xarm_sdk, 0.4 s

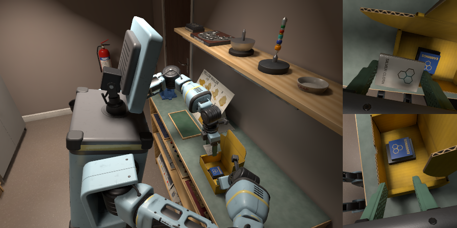R 448 -129 76, 2 63 -78, 100 -3 0, 44. L 463 47 114, 9 0 -100, -4 -100 0, 72. Base. Camera 79 -664 848, 21 81 -55, 96 -27 -3
right.set_servo_cartesian([447.7, -128.7, 76.1, -179.9, -38.8, 88.1])
right.set_gripper_position(339)
left.set_servo_cartesian([462.7, 46.8, 114.0, -179.7, -4.9, -2.3])
left.set_gripper_position(559)
base.move(0.0, 0.0, 0.0)

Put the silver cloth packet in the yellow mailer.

right.set_servo_cartesian([447.5, -129.3, 67.6, -179.2, -38.2, 87.6])
right.set_gripper_position(343)
left.set_servo_cartesian([466.6, -21.7, 98.2, -180.0, -5.1, -2.4])
left.set_gripper_position(484)
base.move(-0.1, 0.1, 0.0)
